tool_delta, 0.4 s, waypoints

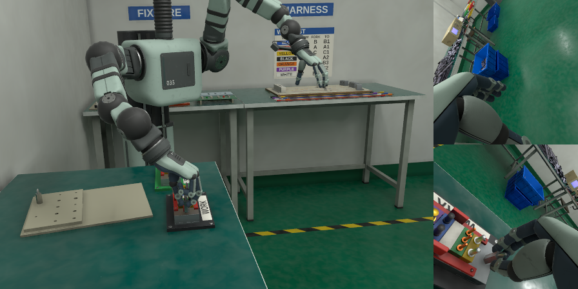R -78 357 806, 0 100 0, 99 0 -10, 4, tips 10 30 105, 20 48 106, 6 47 105, -8 34 54. L 310 180 1356, 0 100 0, -66 0 75, 81, tips 13 10 103, 18 -89 104, 3 -89 105, -11 -90 102. Base. Camera 416, -1 27 96, 100 3 0

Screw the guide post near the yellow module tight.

R502502500500500589496t505518494i498491497m499492497r500500497 L499500500500500500500 B500500500
